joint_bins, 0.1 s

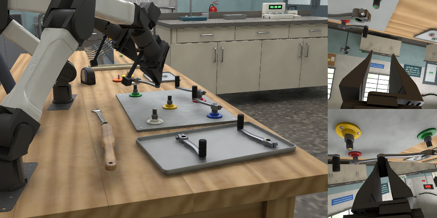R joints 58 45 57 33 91 2, 379 205 89, 39 58 -72, -83 56 1, 16. L joints -13 -47 145 27 89 -1, 307 353 136, 81 17 -57, -20 98 0, 40. Camera 313 -986 349, 7 96 -29, 100 -8 -1

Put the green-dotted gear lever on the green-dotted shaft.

131 133 119 132 129 129 20 128 128 128 128 128 128 135
